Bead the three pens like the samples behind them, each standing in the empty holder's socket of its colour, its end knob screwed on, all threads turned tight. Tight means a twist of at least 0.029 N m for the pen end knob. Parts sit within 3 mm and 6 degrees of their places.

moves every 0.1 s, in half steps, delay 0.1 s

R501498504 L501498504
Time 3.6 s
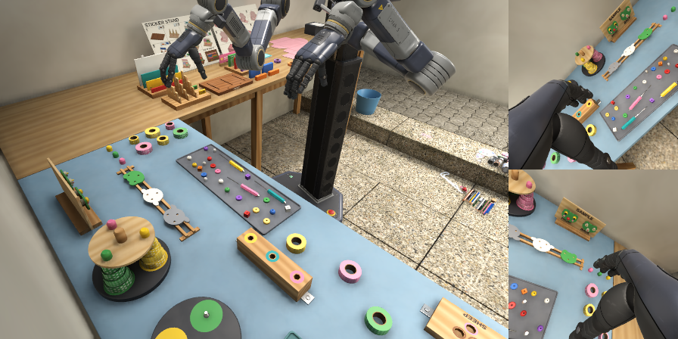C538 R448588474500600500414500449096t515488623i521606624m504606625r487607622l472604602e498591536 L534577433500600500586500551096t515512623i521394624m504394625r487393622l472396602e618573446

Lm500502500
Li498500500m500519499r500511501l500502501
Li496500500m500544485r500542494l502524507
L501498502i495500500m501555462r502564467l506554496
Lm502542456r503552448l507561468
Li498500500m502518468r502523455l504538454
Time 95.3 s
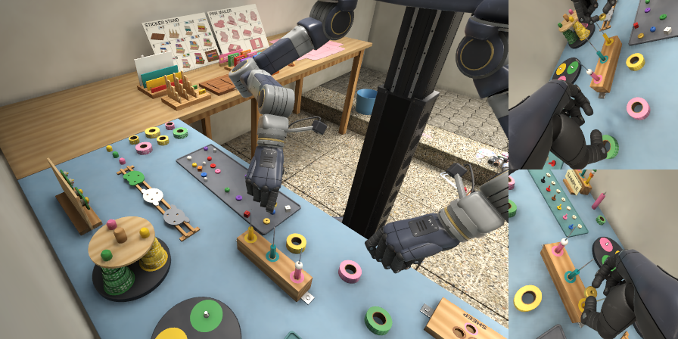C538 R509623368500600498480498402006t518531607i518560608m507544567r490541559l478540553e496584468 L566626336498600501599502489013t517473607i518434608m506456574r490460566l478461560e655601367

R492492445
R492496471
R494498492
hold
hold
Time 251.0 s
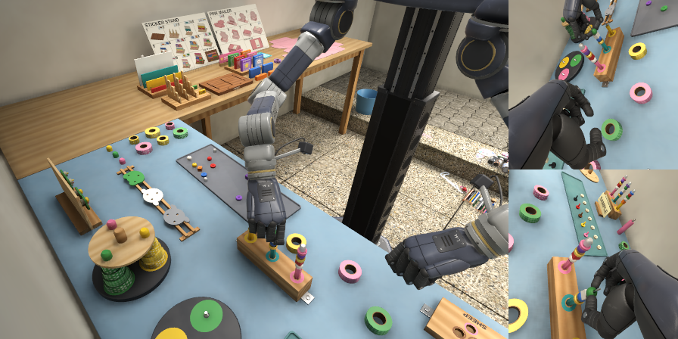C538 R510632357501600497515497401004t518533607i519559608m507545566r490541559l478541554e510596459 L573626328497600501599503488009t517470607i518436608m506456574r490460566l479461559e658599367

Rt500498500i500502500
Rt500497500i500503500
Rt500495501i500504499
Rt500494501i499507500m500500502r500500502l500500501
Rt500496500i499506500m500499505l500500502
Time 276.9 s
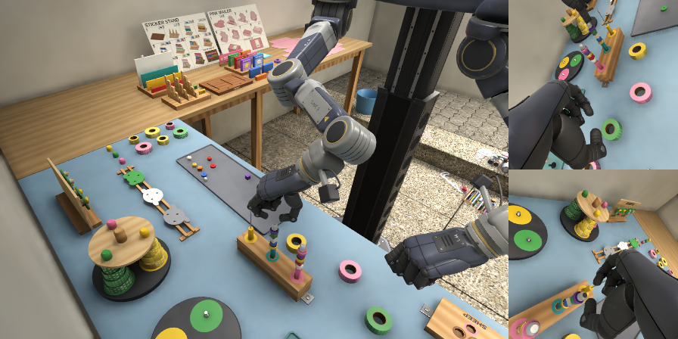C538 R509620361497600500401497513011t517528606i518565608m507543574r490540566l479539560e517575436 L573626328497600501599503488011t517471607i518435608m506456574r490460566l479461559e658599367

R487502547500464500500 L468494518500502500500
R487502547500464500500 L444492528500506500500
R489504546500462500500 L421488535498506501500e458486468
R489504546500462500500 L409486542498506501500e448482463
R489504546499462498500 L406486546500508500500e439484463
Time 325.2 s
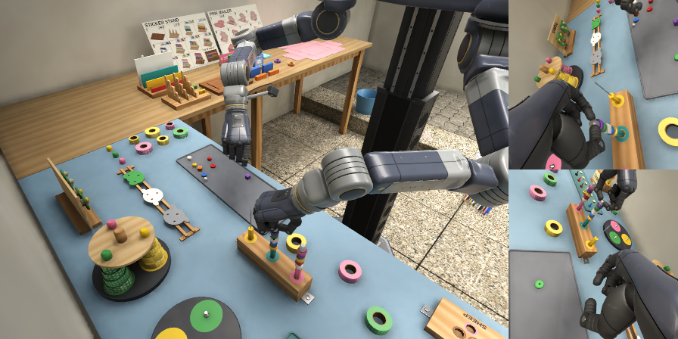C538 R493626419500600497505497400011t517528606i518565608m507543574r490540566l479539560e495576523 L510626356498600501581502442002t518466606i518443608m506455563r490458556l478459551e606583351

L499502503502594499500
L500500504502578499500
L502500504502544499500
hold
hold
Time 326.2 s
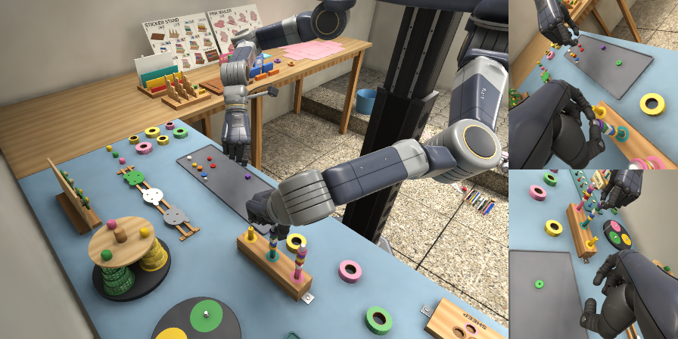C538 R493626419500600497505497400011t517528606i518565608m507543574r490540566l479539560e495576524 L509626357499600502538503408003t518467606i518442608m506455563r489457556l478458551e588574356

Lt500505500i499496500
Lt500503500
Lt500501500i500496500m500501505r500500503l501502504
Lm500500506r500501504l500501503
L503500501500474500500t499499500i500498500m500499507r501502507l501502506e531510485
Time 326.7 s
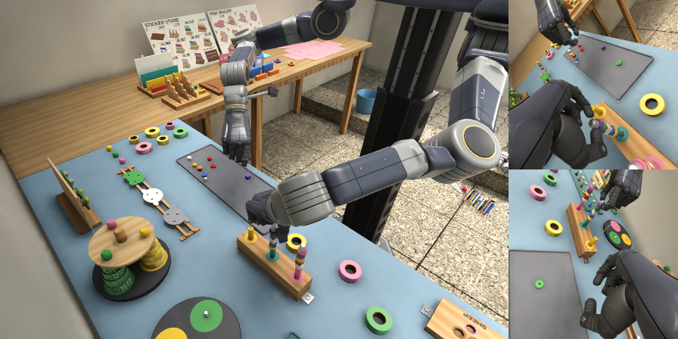C538 R493626419500600497505497400011t517528606i518565608m507543574r490540566l479539560e495576524 L510626357499600503538503408010t518471606i518436608m506456567r490458558l478459553e588574356

L504500498498440501500m500500506r500500504l500501503
L506498498500418500500m500501505r500499504l500500503
L504496500501410502500r500500502l500500502
L505498502501410502500m500500502r500500502
L503498503501410502500e549550514
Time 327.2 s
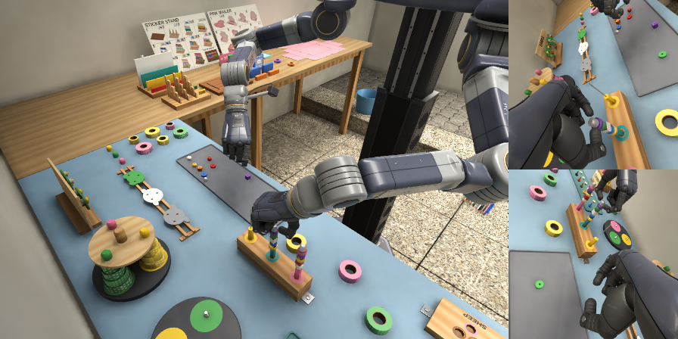C538 R493626419500600497505497400011t517528606i518565608m507543574r490540566l479539560e495576524 L510626356498600501590502457009t517470606i518436608m506457574r490459564l478460558e610585351

L502498504500410500500r500501501l501500501e527556528
L503496501500410500500r500501501
L504498498500412500500
L504500500500408500500r500501501l500501501
L503500501500402500500
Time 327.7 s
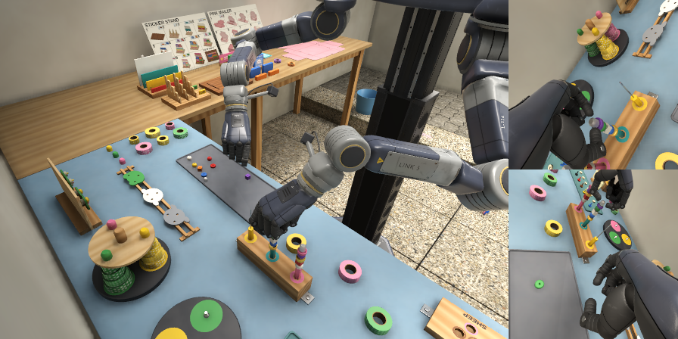C538 R493626419500600497505497400011t517528606i518565608m507543574r490540566l479539560e495576524 L511626356498600499591502541009t517470606i518435608m506456574r490460565l479461559e612596358

L503500501500398500500
L503500503499398498500e420494531
L503500503499398498500
L505498502499396498500e405468533
L505500502499396498500
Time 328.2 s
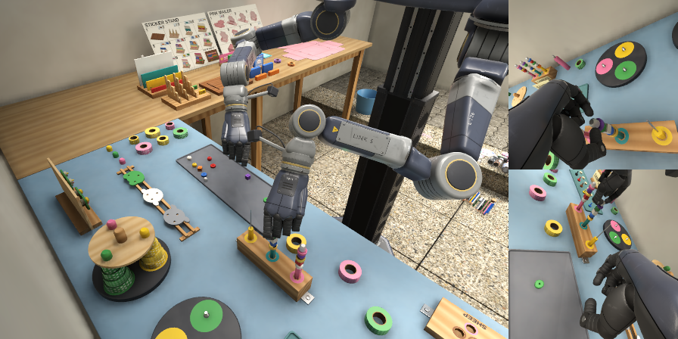C538 R493626419500600497505497400011t517528606i518565608m507543574r490540566l479539560e495576523 L511626356498600498517502598009t517470606i518435608m506456574r490460566l478461560e591594366

L503496501499396498500
L502498506501404497500e416458553
L503500507501420497500e431448538
L504500505499428498500e442430522
L504496500498448501500
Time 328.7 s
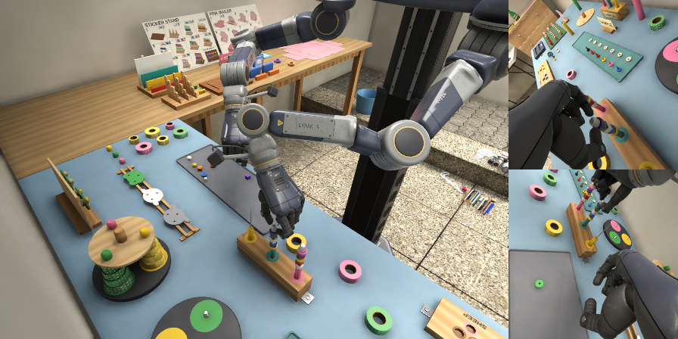C538 R492626419500600497505497400011t517528606i518565608m507543574r490540566l479539560e495576524 L511626358502600498437503578009t517470606i518435608m506456574r490460566l478461560e571581377

L504494498501478502500e483472505
hold
L504498498500500500500
L504500498
Li500501500
Lt500495500i500505500
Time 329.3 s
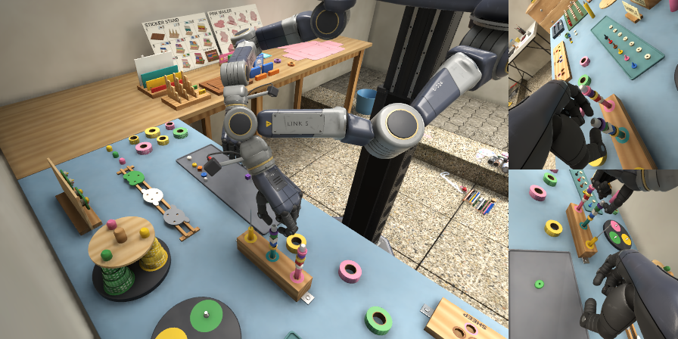C538 R493626419500600497505497400011t517528606i518565608m507543574r490540566l479539560e495576524 L511626357502600498430503571009t517470606i518436608m506456574r490460566l478461560e569577378

L501500497
Li500505500
L502498499i501505500
Lt500501501i500501500
Lt500500499i500503498m500500499r500500499l501499499
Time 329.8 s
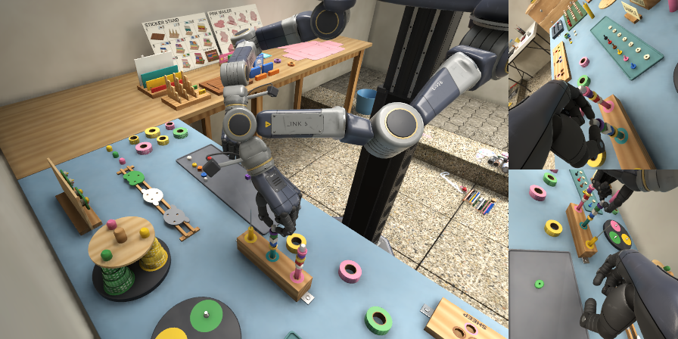C538 R493626419500600497505497400011t517528606i518565608m507543574r490540566l479539560e495576524 L511626357502600498430503571003t517466607i518441608m507456574r490460566l478461560e568577378

Lt501496497i501505496m500500497r500500497l501500497
Lt501493496i502507496
L504498500500520500500i501506497m500500497r500500497l501500497
L504498500500554500500t500492497i501508497m500500497r500500497l501499497
L506500498500572500500m500500497r500500497
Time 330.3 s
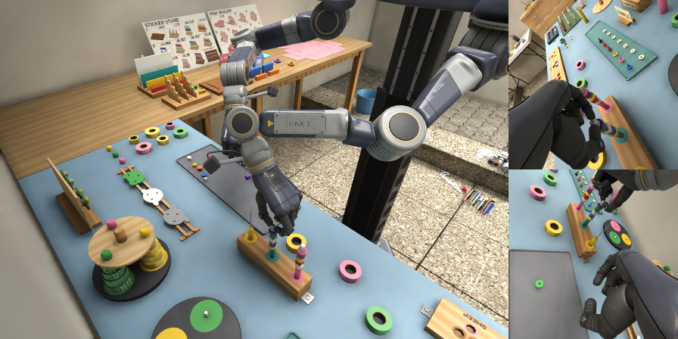C538 R492626419500600497505497400011t517528606i518565608m507543574r490540566l479539560e495576524 L510626357502600498445503583001t518466606i518442607m507456570r490460562l479461556e573580374

L507500497500576500500m500500497r500500497l500500498e560526447
L506500500500578500500t500492496m500500497r500500497l500500498e564518447
L504502500500578500500m500500497l500500498
L503502501500556500500
L504502500500524500500m500500497r500499498l500499498
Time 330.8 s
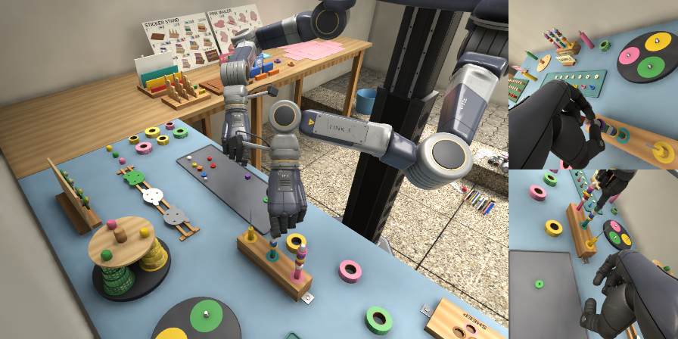C538 R493626419500600497505497400011t517528606i518565608m507543574r490540566l479539560e495576524 L511626357500600497510503599001t519465606i518443608m507456566r490460558l479460553e589586362

hold
hold
L501502497502542499500m500499499r499498499l500499499e537502476
L501502497502588499500
L504502498502602499500e590502456
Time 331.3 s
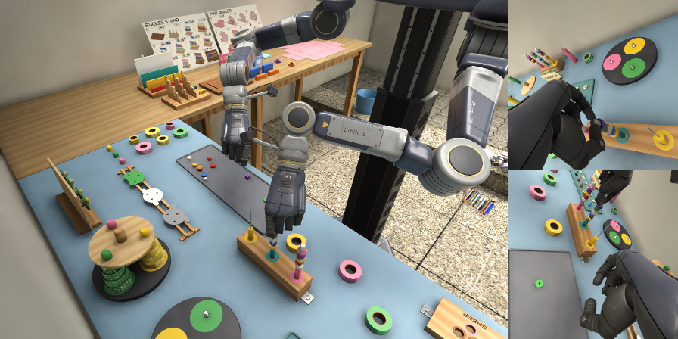C538 R492626419500600497505497400011t517528606i518565608m507543574r490540566l479539560e495576524 L511626356499600497544503590001t519465606i518443608m507455563r490458556l478459551e598587357

L502502499503602501500
L499502498501598502500e571488468
L500502500500594500500
L502502499500588500500
L500502500503582501500
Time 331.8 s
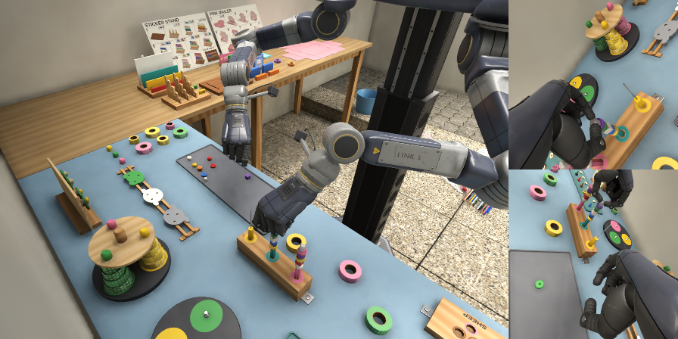C538 R493626419500600497505497400011t517528606i518565608m507543574r490540566l479539560e495576524 L510626356498600499598502519001t520465606i518442608m507455563r490458556l478459551e615583349

L500502500502580499500e497474488
L499502498500578500500t498493497i502509495r500499499
L499502498500576500500
L500502500502582499500
L502504499502592499500e422476515
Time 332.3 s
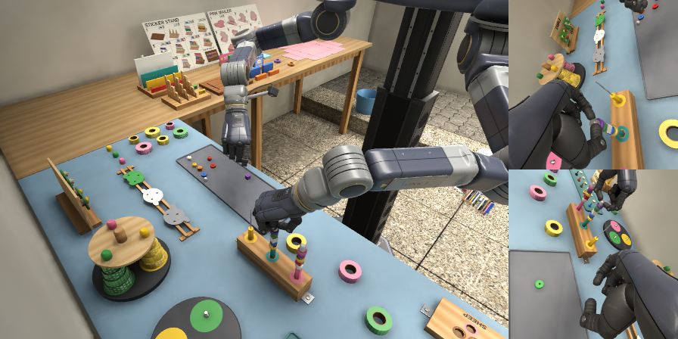C538 R493626419500600497505497400011t517528606i518565608m507543574r490540566l479539560e495576524 L510626357498600500585502447002t521465606i519442608m507455563r490457556l478459551e608579348

L500502500502592499500
L500502500502582499500
L500502500502574499500
L500500500502560499500t495494497
L499496503502530499500
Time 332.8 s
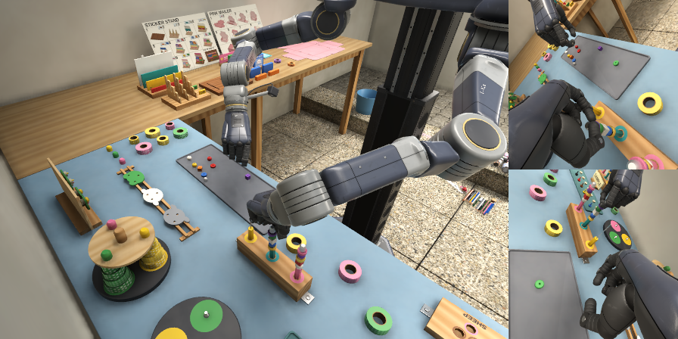C538 R493626419500600497505497400011t517528606i518565608m507543574r490540566l479539560e495576523 L510626357499600502526502403000t519461604i520447606m507455563r490457556l478459551e584569357

L501496502500498500500t499496499i500505498
L501498502500464500500t500500501i500501501r500500501l500500501
L500498500500442500500m500500502r500500502l501500502e573528463
L500498500500456500500t500499501
L500498500502482499500t499499501i499498501
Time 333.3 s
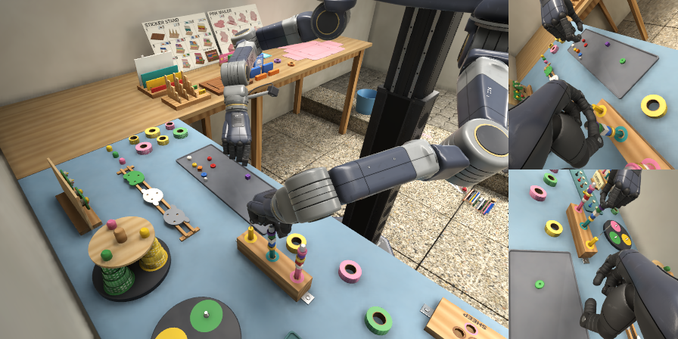C538 R493626419500600497505497400011t517528606i518565608m507543574r490540566l479539560e495576524 L510626357499600501550502413000t518461605i520449606m507455564r490457557l479459552e594573352

Lt499501502i499494503m500500508r500502506l500502505
Li498493503
Li499493503m499501508
Lt500501500i499494502r500500502l500500502
Lt500508500i498487502r500500502l500500502
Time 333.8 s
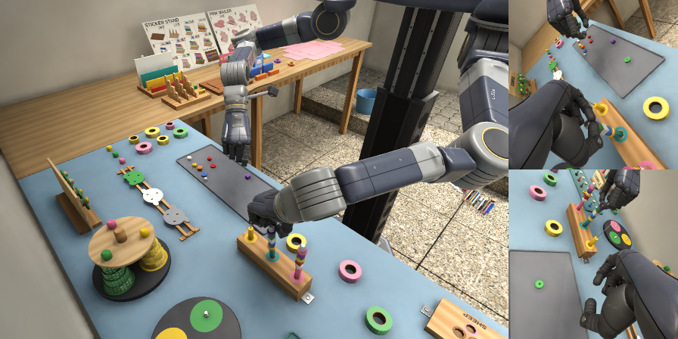C538 R493626419500600497505497400011t517528606i518565608m507543574r490540566l479539560e495576524 L510626357499600502551502414000t518462606i519442608m506456574r490459563l478461557e595574351

Lt500510500i498487500r500500502
Lt500510500i499494499r500500502
Lt500504500i500501499l501500501
Lt499500500i501504499
Lt500498500
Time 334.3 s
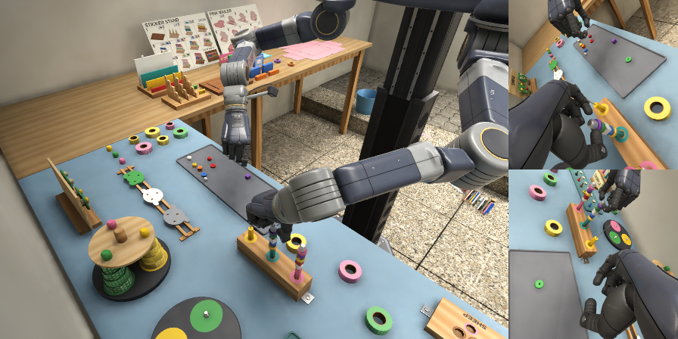C538 R493626419500600497505497400011t517528606i518565608m507543574r490540566l479539560e495576524 L510626357499600502551502414012t517472606i517434608m506457574r490459566l479461559e594574352

Li500502500r500501500
hold
L502500499500484500500
L502500499500458500500
L506498500499440503500
L506498500499434503500e565518484
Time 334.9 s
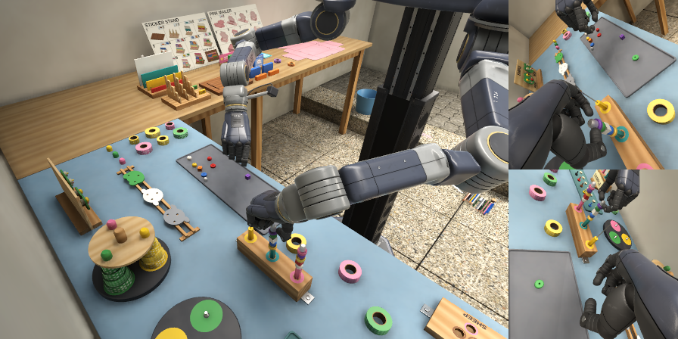C538 R492626419500600497505497400011t517528606i518565608m507543574r490540566l479539560e495576524 L509626356499600502569502427010t518470606i517435608m506457574r490460566l479461559e603577349

L503498501501450502500
L501498502503478501500
hold
hold
hold
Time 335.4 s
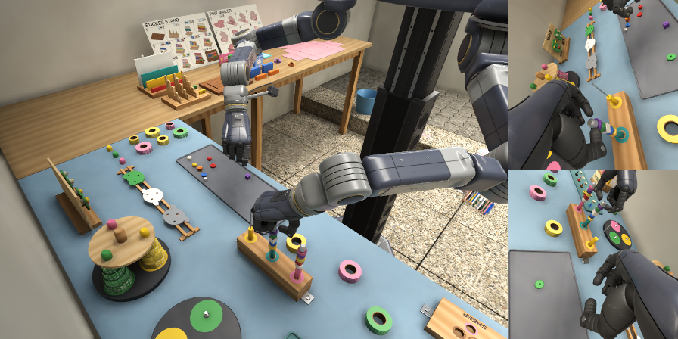C538 R493626419500600497505497400011t517528606i518565608m507543574r490540566l479539560e495576524 L510626356497600502587503450009t518470606i517435608m506457574r490460566l479461559e609579348

L504498498t500497500i501505500
L501498497
Lt500497500i501505500
L502500499t500497500i500505500
Li500505500
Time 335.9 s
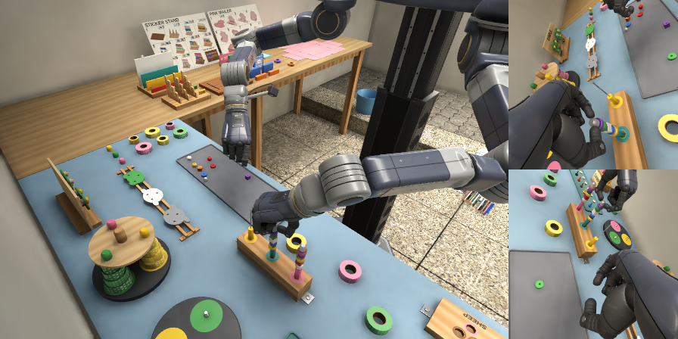C538 R493626419500600497505497400011t517528606i518565608m507543574r490540566l479539560e495576524 L509626356497600502586503450004t518467606i519440608m506457574r490460566l479461559e609579348

L503498501497506499500t500499500i500503500
L503500501497540499500t500499499i500503498
L501500502499576498500t500495497i501506496m500500497r500500497l500500497
L500500504502584499500t501492495i502508494
L500498506500576500500i502508495m500500497r500500497l501500497
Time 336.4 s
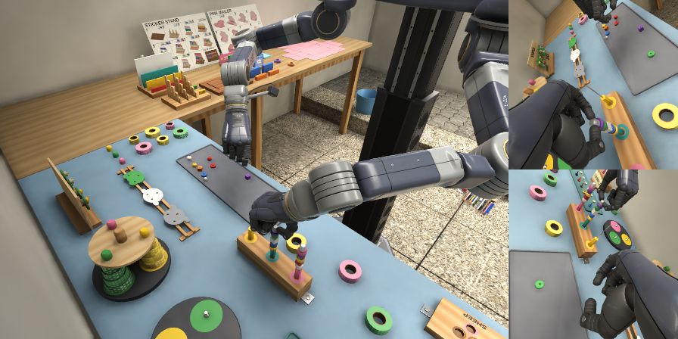C538 R493626419500600497505497400011t517528606i518565608m507543574r490540566l479539560e495576524 L510626356499600502561502421001t518466606i518443608m506457572r490460564l479461558e595574352

L502498504500570500500t500492496i502509495m500500497r500500497l501499498
L503498503500548500500m500500497l501499498
L506498504m501500497r500500497l500500498
L507500501498484501500t499495498i501508496m501500497r500500497l500500498e527506482
L508500499500450500500t498498499i500505497m500500497l500500498
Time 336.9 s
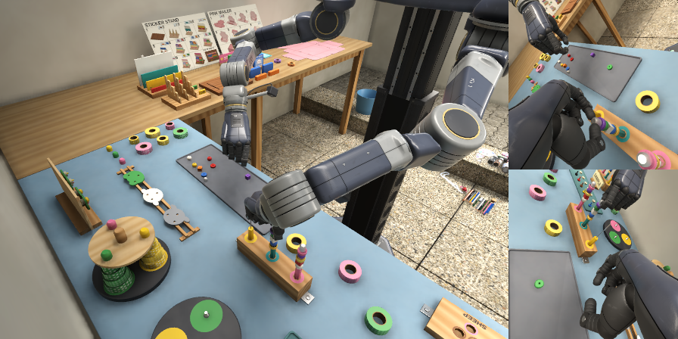C538 R492626419500600497505497400011t517528606i518565608m507543574r490540566l479539560e495576524 L509626357500600502525502403000t519465605i519443608m506457568r490460560l479460554e585569356

L508500499500434500500t499497499i501506497m500500497r500499498l500499498
L504500500501450502500t500496499m500500497r500499498l500499498
Li501507497m500499498
Lt501497499i501506497r500499499l500499499
L501500502500500500500t501498499i501505497m500499499
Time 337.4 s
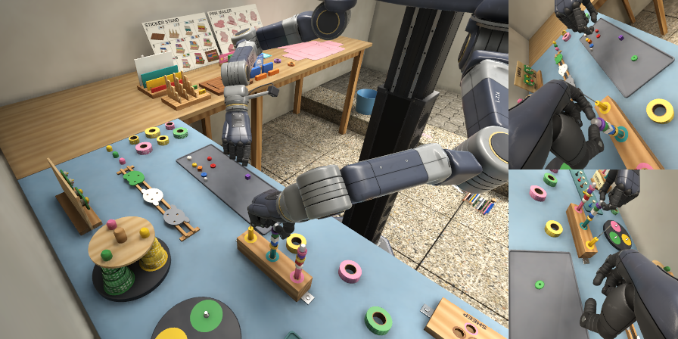C538 R493626419500600497505497400011t517528606i518565608m507543574r490540566l479539560e495576524 L510626357498600502559502419001t517465606i518443608m507456563r490459557l478459552e597575351

Lt501497499r499498499
Lt500496498i501507496
Lt500497499i501506497
L502500499i500505497
L500500500i501505497
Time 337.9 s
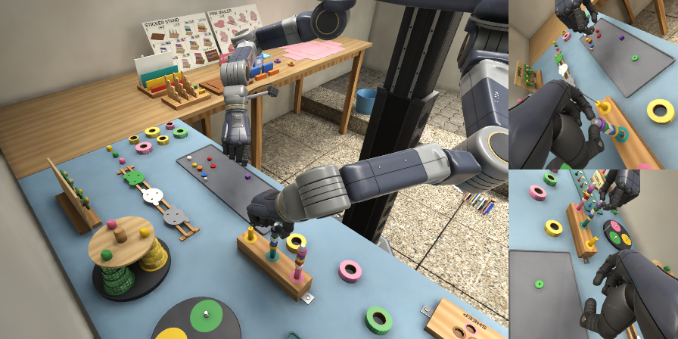C538 R493626419500600497505497400011t517528606i518565608m507543574r490540566l479539560e495576524 L510626357499600502559502419001t517465606i519443608m507455563r490458556l478458551e597575351

L500500500
L500500500t501496499i502506497
L500500500t501495498i502507496
Lt501494497i502508495
Lt501493497i501509495
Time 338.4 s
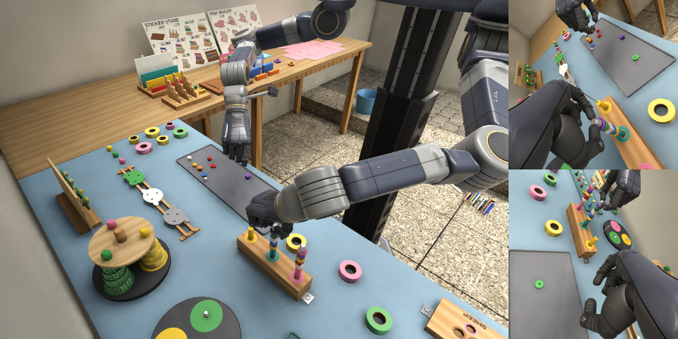C538 R493626419500600497505497400011t517528606i518565608m507543574r490540566l479539560e495576524 L509626356499600502559502419001t518466606i520443608m507455563r490458556l478458551e596575351

Lt500493497
Rt500501500i500499500 Lt500494497i500508495
R491506510 Lt500497499i500504498
R475516523500502500500 Lt501500500i501500500
R456528540500504500500 Lt500502500i501498500
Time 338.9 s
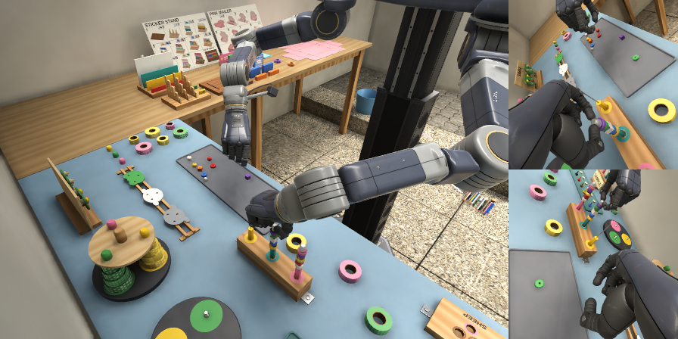C538 R491627420500600497505497400010t517529606i518565608m507543574r490540566l479539560e496577526 L509626356499600502559502419001t518465606i519443608m507455563r490458556l478458551e596575351

R440536553500506500500 Lt500504501i500497500
R432542561500508500500e526514530 L503498501t500505501i500496500
R430544562500508500500e523512525 Lt500506500i500494500m500501504r500502502l500501501
R430542560501508502500e520514517 L503492501500496500500t500502500i499495500m500501506r500502506l500500503
R432542559501508502500e517518510 L501488502500490500500m500500506l500501504
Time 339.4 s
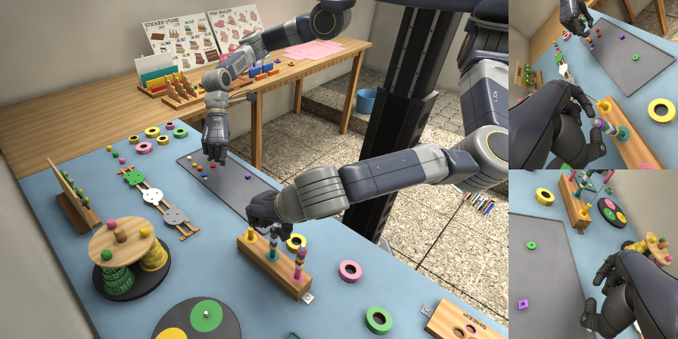C538 R473638436501600497498497400010t517529606i518565608m507543574r490540566l479539560e504581533 L509626356499600502559502419010t518472606i519437608m507456565r490459557l478459552e597575351

R432542561500508500500e514518503 L502480499500482500500m500500506l501503504e519494488
R434542560500508500500e510518498 L505472496501474502500i499500499m500500505r500500502l501502505e528490484
R447534548501506502500e503514492 L511468489501468502500m500500504r500500502
R462522533501504502500e501508491 L516472480500466500500i499500500r500500502
R480512519 L520476474500464500500r500500502l500500502
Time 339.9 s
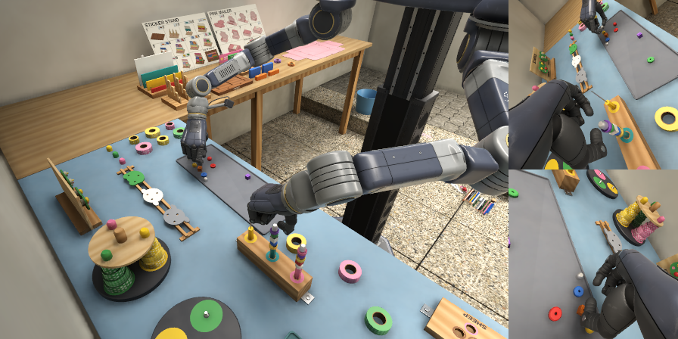C538 R455649451500600497491497400010t517529606i518565608m507543574r490540566l479539560e507586534 L510619355498600502576503435011t518471606i518435607m507456573r490460563l479461558e606573347

L521480472500464500500m500500501r500500502
L525482472500464500500
L527482471500464500500
L528486473500464500500
L530488474500464500500
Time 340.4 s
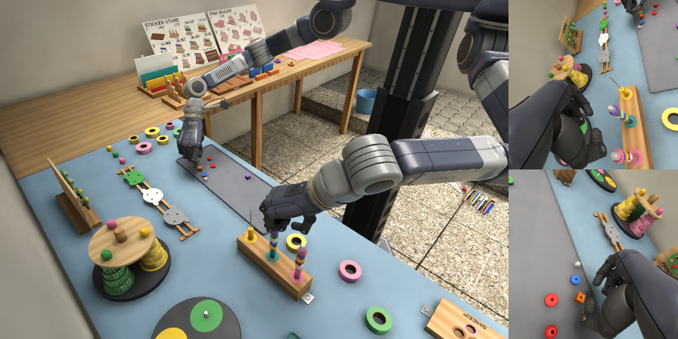C538 R454650452500600497491497400010t517529606i518565608m507543574r490540566l479539560e507586533 L516614347498600501594502465011t518471606i517435608m507456574r490460566l478461560e618573344

L539490473500468500500
L548492469500474500500e552496495
L567500468500484500500e563500500
L586508466500494500500e577514509
L597518472e583522517
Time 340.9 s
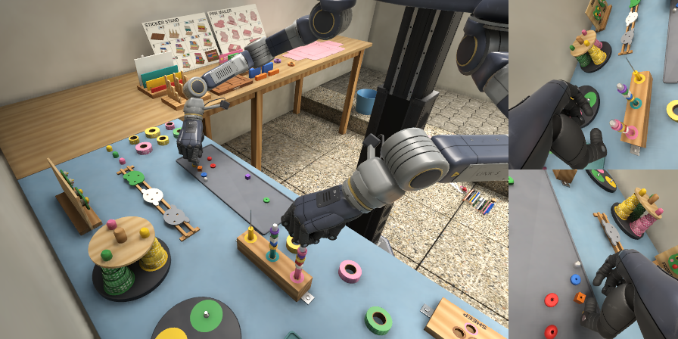C538 R453650452500600497491497400010t517529606i518565608m507543574r490540566l479539560e507586533 L530613338497600500599503488011t518471606i517435608m507456574r490460566l478461560e635574344

L599526478e584526525
L599530482e579528532
L599530482e576526537
L597530483e571522540
L594530482e564520543
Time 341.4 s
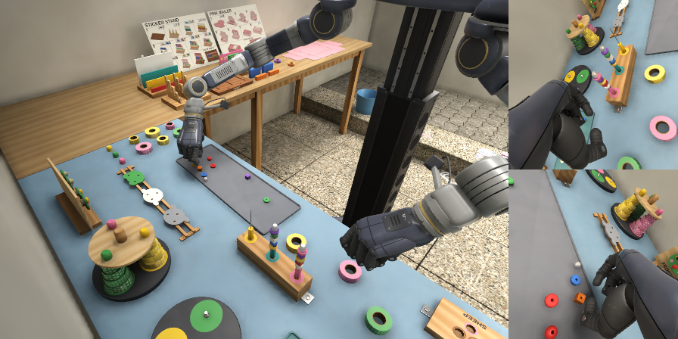C538 R454650452500600497491497400010t517529606i518565608m507543574r490540566l479539560e507586533 L557621332497600500599503488011t518471606i517435608m507456574r490460566l478461560e658581353

L579524486e549516538
L556516489e533510527
L533510495
hold
hold
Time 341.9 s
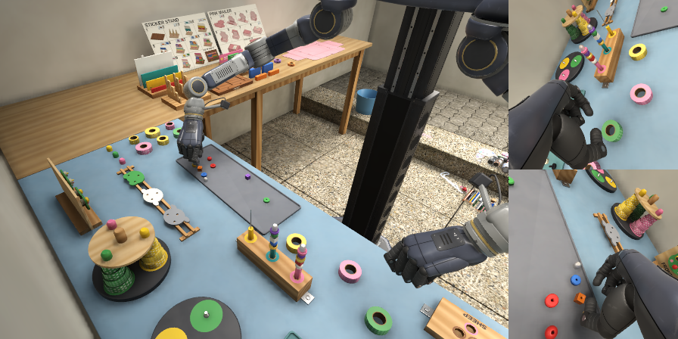C538 R454650452500600497491497400010t517529606i518565608m507543574r490540566l479539560e507586533 L573626329497600500599503488011t518471606i517435608m507456574r490460566l478461560e666584360

hold
hold
R501522502500498500500
R500544500500496500500
R500546500500496500500
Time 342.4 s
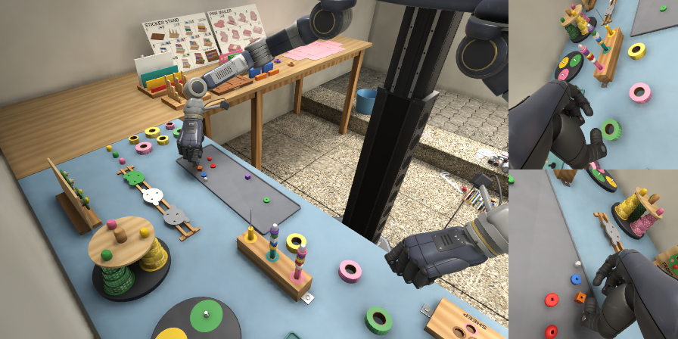C538 R454654452500600497492497400010t517529606i518565608m507543574r490540566l479539560e507588531 L573626329498600500599502488011t518471606i517435608m507456574r490460566l478461560e666584360

R501536502
R503520501
L503498501
hold
hold
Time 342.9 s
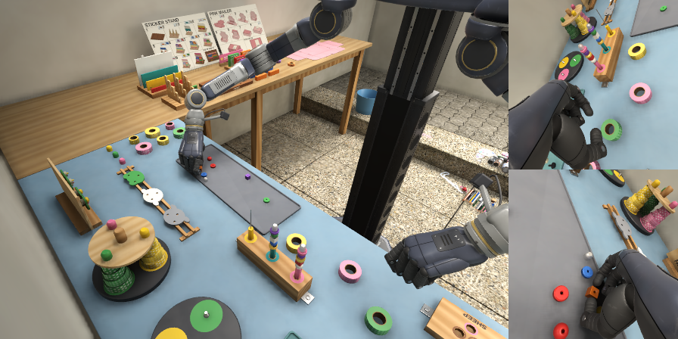C538 R453660452500600497493497400010t517529606i518565608m507543574r490540566l479539560e507591529 L573626329498600500599502488011t518471606i517435608m507456574r490460566l478461560e666584360

hold
hold
hold
R498498501
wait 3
R503500501t500504500i500495500
R505498502
Rt500504500i500494500
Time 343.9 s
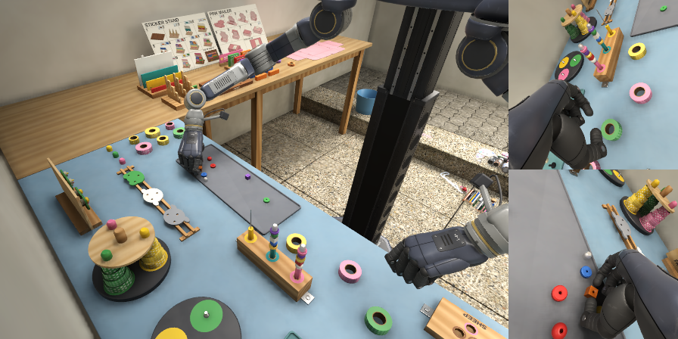C538 R453660452500600497493497400007t517531607i518562608m507543574r490540566l479539560e507591529 L573626329498600500599502488011t518471606i517435608m507456574r490460566l478461560e666584360

Ri501494500
Rt500499500i500499499
R500500500t501500499i501498498m500500499r500500499l500500499
Rt501501498m500500497r500500497l500500497
R503498501t500503498i500496499
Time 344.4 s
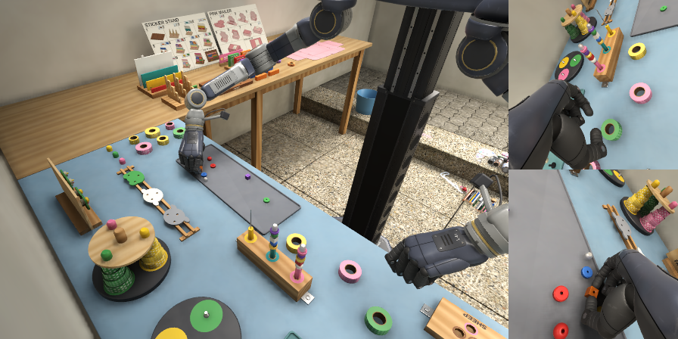C538 R453660452500600498493498400004t518532606i519559608m507543573r490540565l479539559e507591529 L573626329498600500599502488011t518471606i517435608m507456574r490460566l478461560e666584360

R503490501500502500500i500497499m500500497r500500497e496492506
R503482501500504500500m500500497r500500497l500500498e495486509
R505468496500508500500t500502499m500500497l500501498
R511456485500510500500i501496498m500500497r500501498l500501498
R523454458500514500500l500501498
